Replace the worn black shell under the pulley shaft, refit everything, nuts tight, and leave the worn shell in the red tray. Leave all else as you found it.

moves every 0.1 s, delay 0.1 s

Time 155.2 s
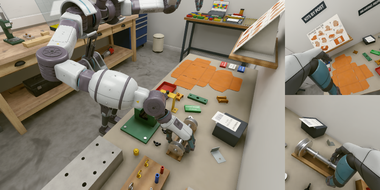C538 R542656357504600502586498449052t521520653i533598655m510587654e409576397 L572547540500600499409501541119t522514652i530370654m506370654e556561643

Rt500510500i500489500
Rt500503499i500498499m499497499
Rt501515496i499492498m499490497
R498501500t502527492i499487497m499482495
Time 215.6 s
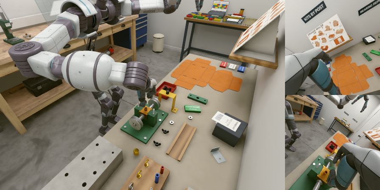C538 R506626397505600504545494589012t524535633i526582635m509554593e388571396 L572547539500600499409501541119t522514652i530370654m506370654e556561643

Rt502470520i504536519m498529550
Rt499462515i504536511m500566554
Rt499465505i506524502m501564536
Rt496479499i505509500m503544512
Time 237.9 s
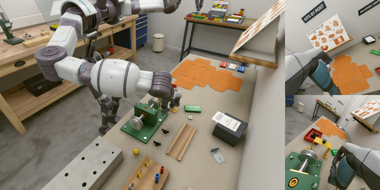C538 R534637395501600500572499569006t524539633i527575635m509556579e409575396 L572547539500600499409501541119t522514652i530370654m506370654e556561643

R485475503500498501500
R482482504500497501500
R472491505500495500500
R463495507501493500500
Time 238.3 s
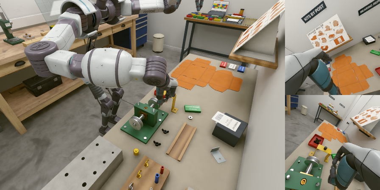C538 R527625396500600500570500572006t524539633i527575635m509556579e402570396 L573547539500600499409501541119t522514652i530370654m506370654e556561643

R454498509501493500500
R450499510500492500500
R452502510500492501500
R460504509501493501500
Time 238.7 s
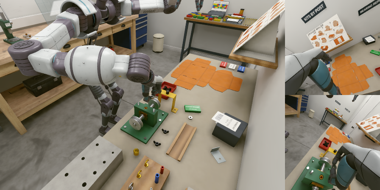C538 R512624399501600500563500578006t524539633i527575635m509556579e386569396 L572547539500600499409501541119t522514652i530370654m506370654e556561643

R472512506501495501500
R482519503501496501500
R492519501
R497514500e499498500
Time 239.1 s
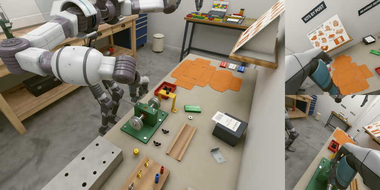C538 R497627402501600499556500583006t524539633i527575635m509556579e376568397 L572547540500600499409501541119t522514652i530370654m506370654e556561643

R500507500
hold
R500500501
hold
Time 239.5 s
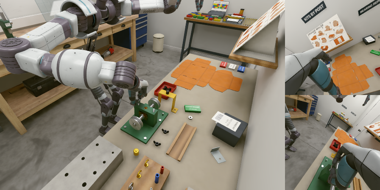C538 R495632403500600500555500584006t524539633i527575635m509556579e375568397 L572547539500600499409501541119t522514652i530370654m506370654e556561643

hold
R500502500
R499503500500500499500
R499504500
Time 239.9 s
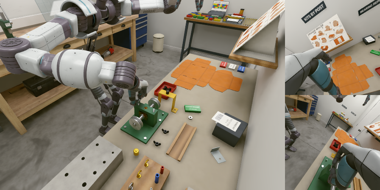C538 R495632403500600500555500584006t524539633i527575635m509556579e375568397 L572547539500600499409501541119t522514652i530370654m506370654e556561643

R500504500
R500504500
R500504500
R500503500
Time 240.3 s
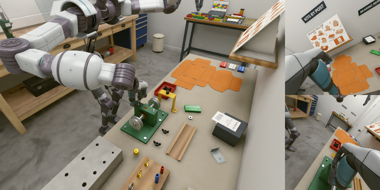C538 R495634403501600500555499584006t524539633i527575635m509556579e375568397 L572547539500600499409501541119t522514652i530370654m506370654e556561643

hold
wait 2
R500503500
R500507500
R500508500
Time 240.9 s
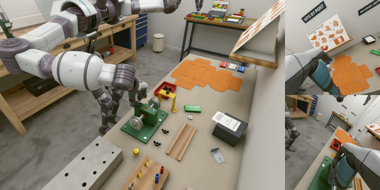C538 R495635403501600500555499584006t524539633i527575635m509556579e375568397 L572547539500600499409501541119t522514652i530370654m506370654e556561643

R500507500t502506498i501495498
R500504500t500502499i500498499
Rt500499500i500501500
hold
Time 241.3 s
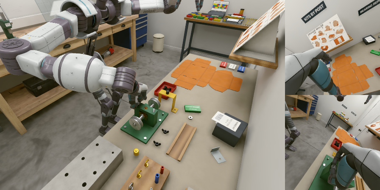C538 R495638403501600500555499584006t524539633i527575635m509556579e375569397 L572547539500600499409501541119t522514652i530370654m506370654e556561643

Rt500499500i500501500
Rt500499500i500501500
Rt500496500i499504500
Rt500494500i499507500m500499504
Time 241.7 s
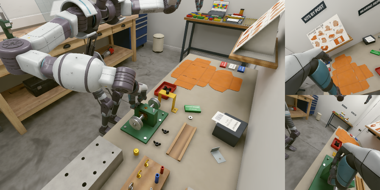C538 R495638403501600500555499584008t524538633i527577634m509556579e375569397 L572547539500600499409501541119t522514652i530370654m506370654e556561643

Ri499508501m500500507
Rt500498500i499507501m500500507
Ri499505501m500500508
Ri499502501m500500507
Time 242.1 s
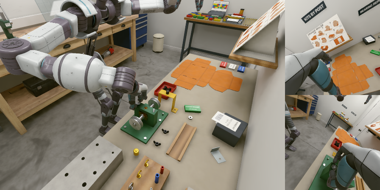C538 R495638403501600500555499584016t524533633i526583634m509555584e375569397 L572547539500600499409501541119t522514652i530370654m506370654e556561643

Ri500498500m500499506
hold
hold
R500491500i500499500
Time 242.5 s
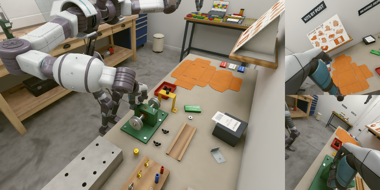C538 R495638403501600500555499584016t524533633i525585635m509554592e375569397 L572547539500600499409501541119t522514652i530370654m506370654e556561643

R500481500i500499500
R502472500500501500500
R505470500500502500500t500501500i500498500
R512476500500505500500t501500500i500499500
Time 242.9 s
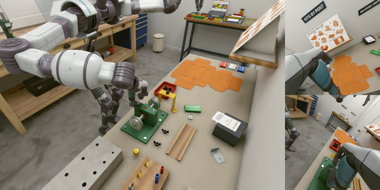C538 R495631403501600500555499583015t524533633i526583635m509554592e375568397 L572547539500600499409501541119t522514652i530370654m506370654e556561643

R520486499500508500500t500502499i500498499m500500499
R530495498500512500500t500501500i500499500m500500501
R539499498500516500500
R548501498500520500500t500503499i500497499m500500499e530500496
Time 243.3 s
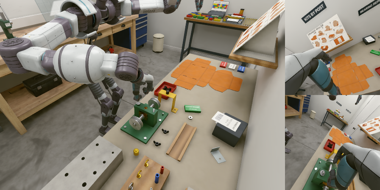C538 R503624402501600500564499577013t524534632i526582635m509554592e379568397 L572547539500600499409501541119t522514652i530370654m506370654e556561643

R556502498500523500500t500500501i500499500m500501500
R561505498499525500500t500501500i500499500
R562512498499526499500t500503499i500497499m500500498
R559522497499525499500t500499500i500500501m500500501
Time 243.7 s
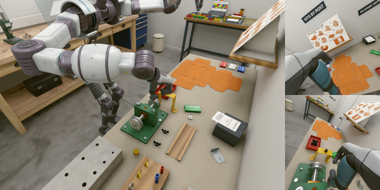C538 R526625402499600500585501552012t524535633i526580635m509555592e394569395 L572547539500600499409501541119t522514652i530370654m506370654e556561643

R554531497499523499500t500502499i500497499m500499499e539508503
R549536498499521498500t500499501i500502501m500500502e537508504
R544536498499519498500t500500501i500501500e535509505
R537534499499516499500m500500501
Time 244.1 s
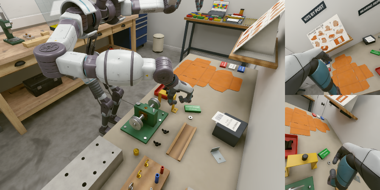C538 R549636401499600501598501521009t524537632i526578635m509554592e412572397 L573547539500600499409501541119t522514652i530370654m506370654e556560643

R532528499499513499500
R525523499499511499500
R519519499499509499500
R513513498499506499500
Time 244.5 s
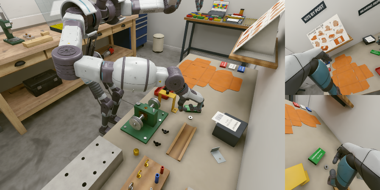C538 R562647401499600501600501503010t524536633i526580635m509554593e425577399 L573547539500600499409501541119t522514652i530370654m506370654e556561643

R508508499499503499500
R503504499
hold
hold
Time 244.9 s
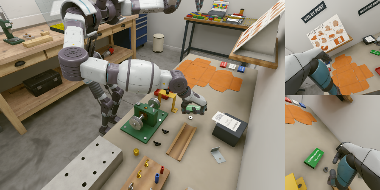C538 R567652400500600500600500495010t524536633i526580635m509554593e428578401 L573547539500600499409501541119t522514652i530370654m506370654e556561643

R501506505
R502513510
R502517509e504504502
R501517505e503503501
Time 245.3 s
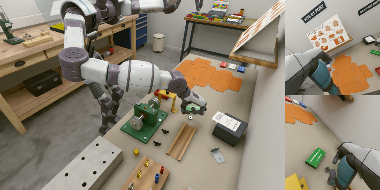C538 R567655402500600500600500495010t524536633i526580635m509554593e429580401 L572547539500600499409501541119t522514652i530370654m506370654e556561643

R500518502
R499520501
R500514499
R500511500
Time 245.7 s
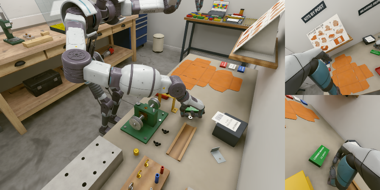C538 R567662404500600500600500495010t524536633i526580635m509554593e430582402 L573547539500600499409501541119t522514652i530370654m506370654e556561643

R500506500
hold
hold
Ri499501501
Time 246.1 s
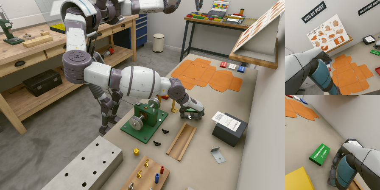C538 R567664403500600500600500495010t524536633i526580634m509554593e430583402 L572547540500600499409501541119t522514652i530370654m506370654e556561643

Ri499501502
R500503500
R500502500t501502500i500500501
Rt500505500i500496501
hold
Ri501496501
Rt500499500i500499500
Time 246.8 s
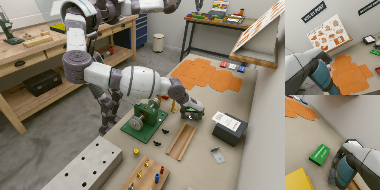C538 R568664403501600500600499495006t524539633i526577635m509554593e430583402 L572547539500600499409501541119t522514652i530370654m506370654e556561643

Rt501502498i501497498m500500497
Rt501506497i501494497m500499496
hold
Rt501507497i501493498m500500496
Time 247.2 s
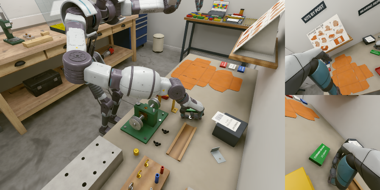C538 R568664403500600500600500495005t524540633i527576634m509554591e430583402 L572547539500600499409501541119t522514652i530370654m506370654e556561643

Rm500500496
Rt501508497m500500496
Rm500500496
hold
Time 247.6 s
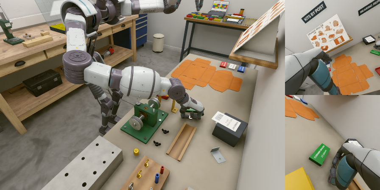C538 R568664403500600500600500495004t524540633i527576634m509554586e430583402 L572547539500600499409501541119t522514652i530370654m506370654e556561643

Rm500500496
R499498500
R499494501m500501497
R500491500
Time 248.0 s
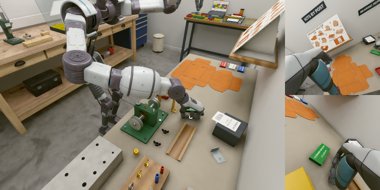C538 R567664403500600500600500495004t524540633i527576635m509554581e430583402 L572547539500600499409501541119t522514652i530370654m506370654e556561643

R500489500
R500484500m500501498
R498478500
R492476498500496500500e491487496
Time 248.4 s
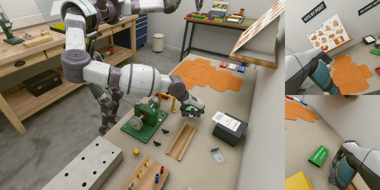C538 R567659404500600500600500495005t524540633i527576635m509555580e429581401 L572547539500600499409501541119t522514652i530370654m506370654e556561643

R484477496500491501500
R476475494500486500500
R467475492500482500500
R459471490500477501500
